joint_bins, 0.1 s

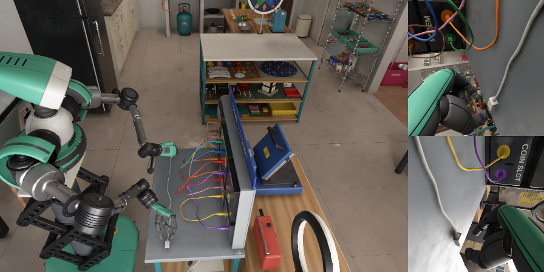R joints 93 38 -126 111 26 -97 73, 468 -262 824, 1 -77 -64, 100 1 0, 14, tips 15 27 125, 15 67 125, 6 44 74, -10 40 67, -21 39 59. L joints 68 43 -98 110 10 -103 56, 465 247 821, 1 76 -64, -100 1 1, 13, tips 15 -27 124, 15 -67 125, 7 -44 74, -10 -40 66, -21 -39 59. Torso joints 263. Base. Camera 566 -889 1840, 5 78 -62, 100 -6 2

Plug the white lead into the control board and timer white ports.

126 127 127 125 126 129 129 35 128 128 128 128 128 128 128 128 128 128 128 128 128 128 128 126 127 127 125 125 129 130 34 128 128 128 128 128 128 128 128 128 128 128 128 128 128 128 128 128 128 128
